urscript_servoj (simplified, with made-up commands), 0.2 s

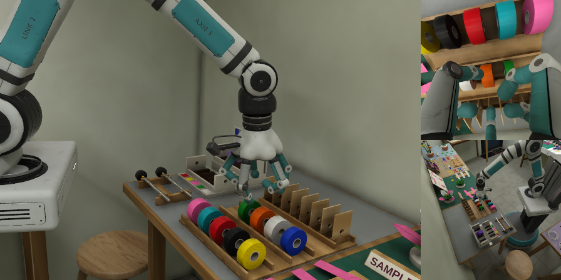R joints 4 19 112 3 45 -52, 565 -25 94, 8 3 -100, 69 72 8, 60, tips 0 -32 145, 25 -8 109, 16 22 109, -32 45 147, -26 -9 108. Torso joints 593. Base. Camera 300 -808 448, 19 94 -28, 98 -18 4
servoj([0.0709, 0.3242, 1.9482, 0.0557, 0.7864, -0.9083])
rq_move(158)
set_thumb([0.000, -0.032, 0.145])
set_index([0.025, -0.008, 0.109])
set_middle([0.016, 0.022, 0.109])
set_ring([-0.032, 0.045, 0.147])
set_little([-0.026, -0.009, 0.108])
set_torso([0.593])
set_base([0.000, 0.000, 0.0000])

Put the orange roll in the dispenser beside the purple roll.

servoj([0.0694, 0.3372, 1.9485, 0.0565, 0.7734, -0.9079])
rq_move(160)
set_thumb([0.000, -0.030, 0.144])
set_base([0.000, 0.000, 0.0001])
